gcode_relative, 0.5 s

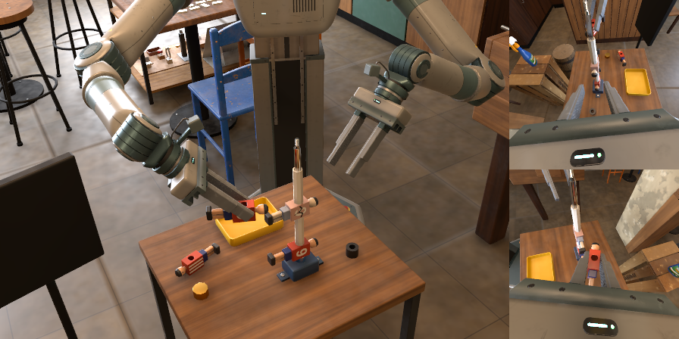R 745 -126 253, -4 69 -72, 100 5 0, 24. L 613 85 249, 44 -59 -68, -80 -59 0, 48. Base. Camera 1607 -67 978, -81 -3 -59, 1 100 -6

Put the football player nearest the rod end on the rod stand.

T1 G91 G1 X0.6 Y-0.1 Z-115.3 A0.4 B0.0 C-9.1 S0.4
T2 G91 G1 X30.3 Y-51.0 Z18.0 A-0.1 B0.1 C1.8 S48.1
